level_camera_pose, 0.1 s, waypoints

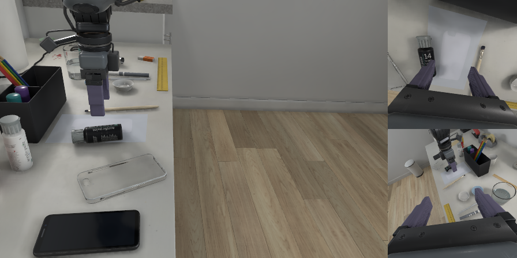R -149 121 959, -8 53 -84, -98 12 17, 94. L -190 310 614, 0 100 0, -12 0 99, 73. Base. Camera 374, 3 51 86, 100 -7 0
R463530490492553416402512517094 L452578404500600500488500599073 B500500500

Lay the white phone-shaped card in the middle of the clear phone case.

L451581404
